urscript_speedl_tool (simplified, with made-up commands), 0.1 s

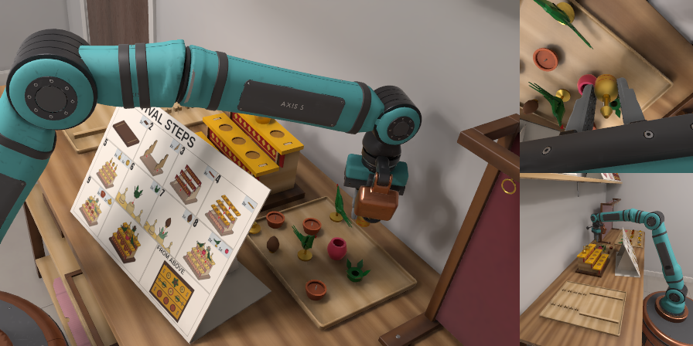R 275 676 823, 1 100 0, 99 -1 -15, 28. Base. Camera 1543, 6 59 81, 100 -10 0

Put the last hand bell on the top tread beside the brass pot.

speedl(in_tool([0.139, -0.160, -0.089, 0.00, 0.00, 0.00]), a=5)
rq_move(255)
set_base([0.000, 0.000, 0.00])
